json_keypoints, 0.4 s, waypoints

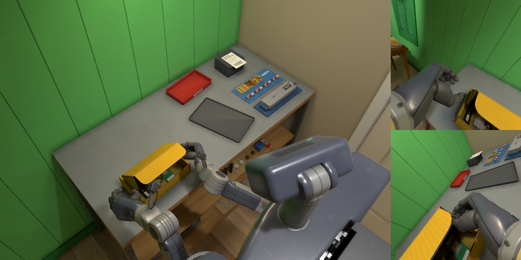R 545 -115 118, 87 35 -34, 36 -93 -5, 1, tips 16 39 124, 21 55 125, 4 54 125, -12 54 121, -27 52 109. L 502 158 185, 66 -45 -60, -63 -77 -11, 31, tips 15 -24 124, 21 -70 125, 4 -70 125, -13 -71 121, -27 -72 109. Base. Camera -37 355 1147, 46 -44 -77, -70 -71 -1
{"right": {"points": [440.4, -157.6, 159.1, 541.2, -105.7, 118.5, 548.6, -124.8, 117.5], "thumb": [15.9, 38.9, 123.6], "index": [20.6, 55.2, 124.9], "middle": [3.8, 53.8, 125.5], "ring": [-11.9, 53.5, 120.6], "little": [-27.1, 51.8, 109.1]}, "left": {"points": [422.7, 211.9, 258.1, 485.9, 138.5, 182.7, 517.6, 177.6, 188.2], "thumb": [14.7, -24.0, 124.2], "index": [20.7, -69.7, 125.0], "middle": [4.1, -69.5, 125.1], "ring": [-12.7, -70.6, 121.3], "little": [-27.5, -72.2, 109.4]}, "base": [0.0, 0.0, 0.000]}

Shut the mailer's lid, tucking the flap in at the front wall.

{"right": {"points": [440.7, -157.6, 158.1, 541.4, -105.6, 117.4, 548.7, -124.2, 116.4], "thumb": [12.9, 45.9, 121.6], "index": [20.5, 54.1, 124.6], "middle": [4.4, 46.2, 121.7], "ring": [-11.9, 54.5, 120.6]}, "left": {"points": [464.2, 183.0, 317.9, 486.5, 120.6, 213.1, 538.6, 152.9, 223.4], "thumb": [14.8, -17.7, 124.2], "index": [20.8, -76.2, 125.0], "middle": [3.9, -76.4, 125.1], "ring": [-12.7, -76.0, 121.3], "little": [-27.5, -78.5, 109.4]}, "base": [0.1, -0.1, 0.000]}
